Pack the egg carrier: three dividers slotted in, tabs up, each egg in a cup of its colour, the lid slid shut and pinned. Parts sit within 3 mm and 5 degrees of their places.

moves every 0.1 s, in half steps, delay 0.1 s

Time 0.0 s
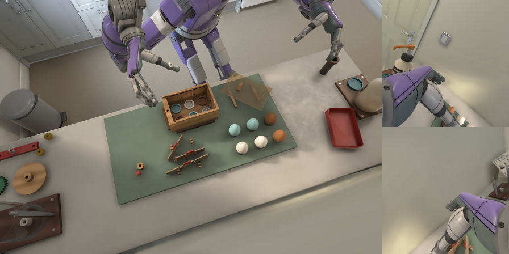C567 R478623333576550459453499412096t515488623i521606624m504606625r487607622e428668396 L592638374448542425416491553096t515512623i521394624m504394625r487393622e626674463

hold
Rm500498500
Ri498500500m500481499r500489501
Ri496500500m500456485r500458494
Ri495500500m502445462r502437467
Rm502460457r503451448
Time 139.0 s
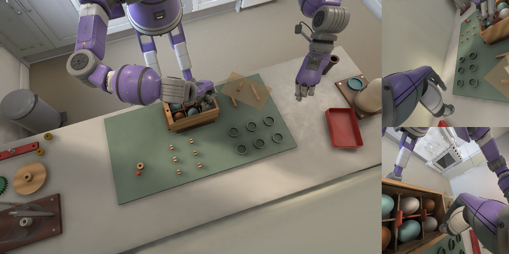C567 R508677349535591480549500587000t516537625i516557626m506544574r490540566e414638358 L588662349526595483553500585025t516481624i515426625m506457574r490460566e581617449

R436476469504534501500t499500500
R428488462504538501500
R428488462504540501500
R428488462503540503500
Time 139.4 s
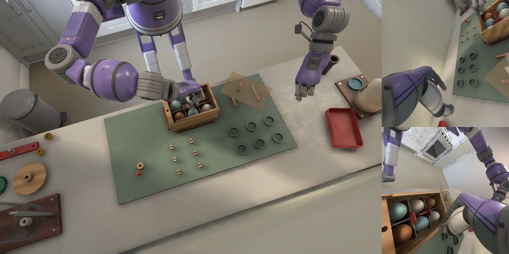C567 R494672342529592474569499573000t515537625i516557626m506544574r490540566e400633359 L588662349526595483553500585025t516481624i515426625m506457574r490460566e581617449

R428488462503540503500e435482519
R428490462504538501500e436482521
R428490462504538501500e440486525
R426492461503540503500e443490526
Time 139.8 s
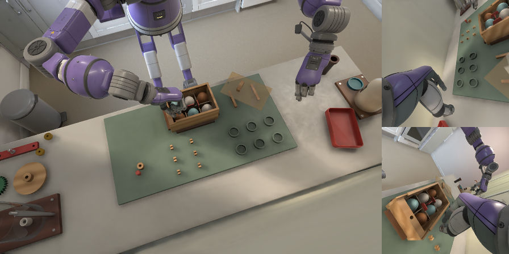C567 R478669333519593470587498549000t515537625i516557626m506544574r490540566e385630363 L588663349526595483553500585025t516481624i515426625m506457574r490460566e581617449

R431486461503540503500e447486527
R430490463504538501500e454490525
R431488461504538501500e455490528
R430490463503538503500e465490522
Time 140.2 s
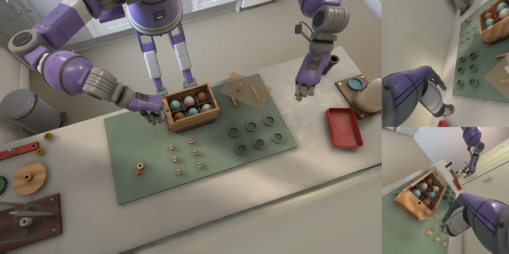C567 R463667325509594468598498522000t515537625i516557626m506544574r490540566e374627369 L588662349526595483553500585025t516481624i515426625m506457574r490460566e581617449

R434490464503536503500e467488523
R452494474501526503500e478496516
R470494482499516502500
R484500491500508500500
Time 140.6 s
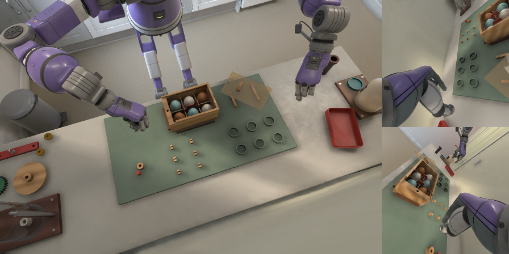C567 R450665318500595469600500499000t515537625i516557626m506544574r490540566e367626373 L588662349526595483553500585025t516481624i515426625m506457574r490460566e581617449

R495498496500504500500
hold
hold
hold
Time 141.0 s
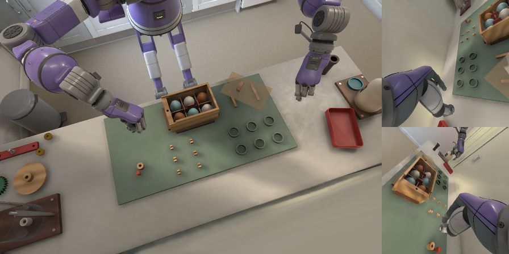C567 R449665317499595469600500496000t515537625i516557626m506544574r490540566e366626374 L588662349526595483553500585025t516481624i515426625m506457574r490460566e581617449

R514502509500502500500t500495500i499505500
R529504520500504500500t500489500i499510500
R550506533500506500500t500488500i499511500
R570510544500510500500t500492500
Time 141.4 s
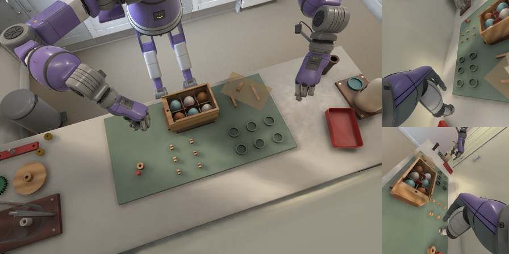C567 R453665320498595469600500494009t515530625i515564626m506544574r490540566e367626373 L588662349526595483553500585025t516481624i515426625m506457574r490460566e581617449

R584512552500512500500e540490473
R587510556500512500500e552486470 Le499500502
R588510558500512500500e559488468
R589510556501514498500e569490468
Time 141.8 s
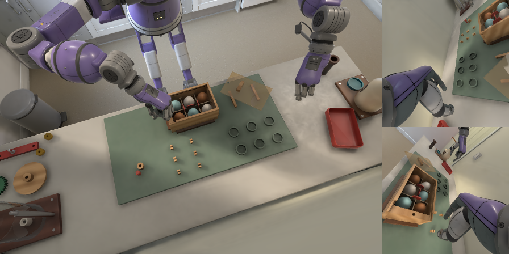C567 R471667331495595469599500485017t515524625i515569626m506544574r490540566e376624368 L588662349526595483553500585025t516481624i515426625m506457574r490460566e581617449

R589514556501514498500
R593510557500514500500
R588512558500512500500
R588512558501512498500e597498481
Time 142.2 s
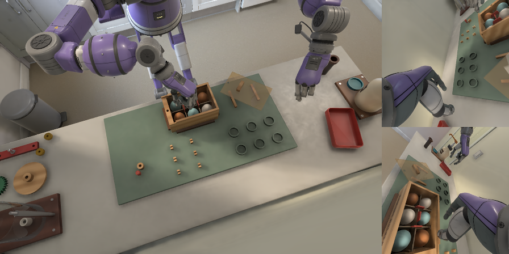C567 R490670344492595470597501476017t515524625i515569626m506544574r490540566e393623361 L588662349526595483553500585025t516481624i515426625m506457574r490460566e581617449

R589512556501512498500e605496488
R589512556500514500500e613500495
R590512559500514500500e613500503
R588512558500512500500
